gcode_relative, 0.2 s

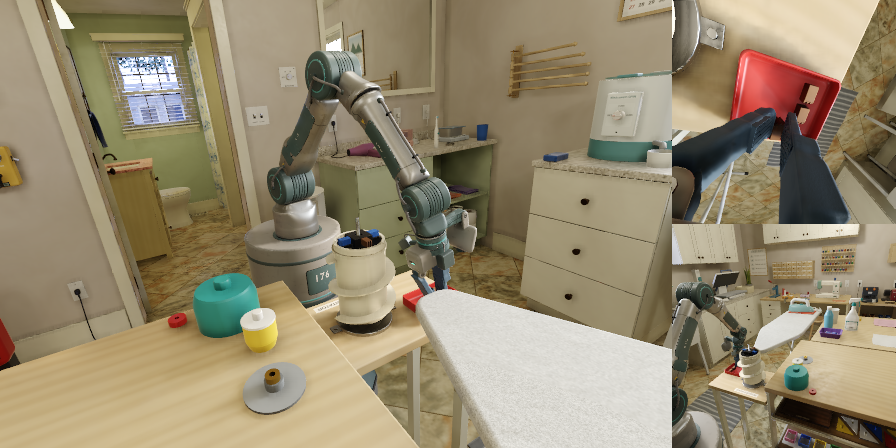R 590 0 39, 4 20 -98, 25 95 20, 12. Camera 947 -611 481, -71 62 -34, 68 73 -9

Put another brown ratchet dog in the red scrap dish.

G91 G1 X0.3 Y0.1 Z-12.2 A0.0 B0.0 C0.0 S7.5
